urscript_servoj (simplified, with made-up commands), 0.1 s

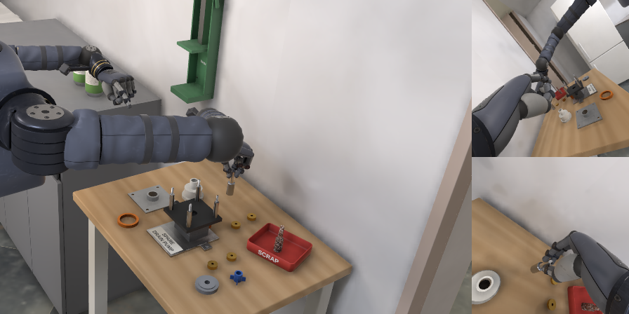R joints 86 22 -109 79 47 -55 82, 668 -85 108, 5 0 -100, 100 -4 5, 3, tips 16 37 125, 24 54 126, 7 56 126, -10 41 59, -21 41 53. L joints 41 57 -44 83 142 -72 -88, 501 222 200, 3 -64 -77, -3 77 -64, 0, tips 32 -78 95, 29 -109 121, 6 -40 64, -10 -38 59, -22 -37 55. Torso joints 788. Camera -302 -1082 958, 61 62 -50, 76 -64 12
right: servoj([1.5020, 0.3775, -1.9107, 1.3783, 0.8277, -0.9616, 1.4240])
right: rq_move(246)
right: set_thumb([0.016, 0.037, 0.125])
right: set_index([0.024, 0.054, 0.126])
right: set_middle([0.007, 0.056, 0.126])
right: set_ring([-0.010, 0.041, 0.059])
right: set_little([-0.021, 0.041, 0.053])
left: servoj([0.7089, 0.9980, -0.7760, 1.4496, 2.4818, -1.2515, -1.5296])
left: rq_move(255)
left: set_thumb([0.032, -0.078, 0.095])
left: set_index([0.029, -0.109, 0.121])
left: set_middle([0.006, -0.040, 0.064])
left: set_ring([-0.010, -0.038, 0.059])
left: set_little([-0.022, -0.037, 0.055])
set_torso([0.788])

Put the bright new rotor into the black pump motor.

right: servoj([1.5034, 0.3778, -1.9097, 1.3796, 0.8288, -0.9633, 1.4227])
right: rq_move(255)
right: set_thumb([0.015, 0.046, 0.122])
right: set_index([0.023, 0.051, 0.124])
right: set_middle([0.006, 0.051, 0.124])
right: set_ring([-0.010, 0.042, 0.057])
right: set_little([-0.021, 0.041, 0.051])
left: servoj([0.7079, 0.9989, -0.7757, 1.4507, 2.4823, -1.2510, -1.5304])
left: set_thumb([0.033, -0.079, 0.094])
left: set_index([0.029, -0.110, 0.122])
left: set_little([-0.021, -0.037, 0.055])
